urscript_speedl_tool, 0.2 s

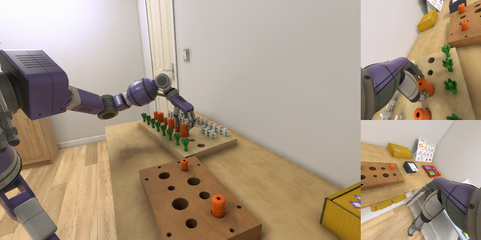R -315 109 296, 0 100 0, 84 0 -55, 96, tips 15 -12 123, 21 106 124, 4 106 125, -13 107 122. L 1 309 819, 0 100 0, -88 0 48, 36, tips 15 -21 124, 24 -73 125, 6 -72 125, -10 -40 66. Base. Camera 391, -2 32 95, 100 5 0

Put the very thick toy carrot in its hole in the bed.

speedl(in_tool([0.000, 0.000, 0.000, 0.00, 0.00, 0.00]), a=5) # right
rq_move(0) # right
set_thumb([0.000, 0.000, 0.000]) # right
set_index([0.000, 0.000, 0.000]) # right
set_middle([0.000, 0.000, 0.000]) # right
set_ring([0.000, 0.000, 0.000]) # right
speedl(in_tool([-0.003, -0.002, 0.007, 0.00, 0.00, 0.00]), a=5) # left
rq_move(176) # left
set_thumb([0.000, -0.006, 0.000]) # left
set_index([0.000, 0.016, 0.000]) # left
set_middle([0.000, 0.021, 0.000]) # left
set_ring([0.000, 0.000, 0.000]) # left
set_base([0.000, 0.000, 0.00])
